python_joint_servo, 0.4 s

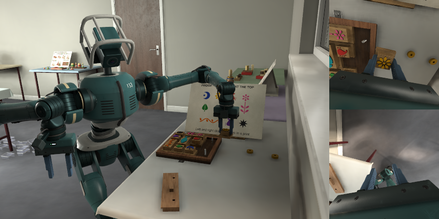R joints 111 69 -99 101 -81 99 -118, 430 -371 168, -1 0 -100, -50 -87 1, 46. L joints 119 74 -121 104 -83 86 -36, 419 400 99, 0 0 -100, 90 43 1, 39. Torso joints 259. Base. Camera 1231 -543 580, -78 56 -29, 60 80 -4
right.servo_j([1.932, 1.210, -1.724, 1.771, -1.409, 1.734, -2.059])
right.gripper.move(0.046)
left.servo_j([2.083, 1.290, -2.104, 1.821, -1.454, 1.498, -0.634])
left.gripper.move(0.039)
torso.move(0.259)
base.move(0.000, 0.000, 0.000)

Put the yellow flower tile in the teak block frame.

right.servo_j([1.933, 1.209, -1.724, 1.771, -1.409, 1.735, -2.059])
left.servo_j([2.115, 1.280, -2.107, 2.159, -1.451, 1.476, -0.210])
left.gripper.move(0.029)
